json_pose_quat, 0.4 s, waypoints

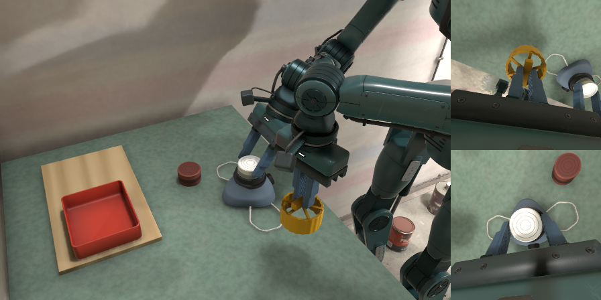R 561 -13 91, 49 5 -87, 10 -99 0, 54. L 546 179 161, -1 1 -100, 34 -94 -1, 11. Base. Camera 840 606 649, -26 -75 -61, -94 33 0
{"right": {"position": [0.561, -0.013, 0.091], "rotation": [0.014, -0.966, -0.051, -0.254], "gripper": 0.054}, "left": {"position": [0.546, 0.179, 0.161], "rotation": [0.005, -0.985, -0.174, 0.003], "gripper": 0.011}, "base": [0.000, 0.000, 0.000]}

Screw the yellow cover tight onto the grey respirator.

{"right": {"position": [0.561, -0.013, 0.087], "rotation": [0.016, -0.966, -0.051, -0.254], "gripper": 0.044}, "left": {"position": [0.545, 0.179, 0.161], "gripper": 0.000}, "base": [0.001, 0.000, 0.000]}
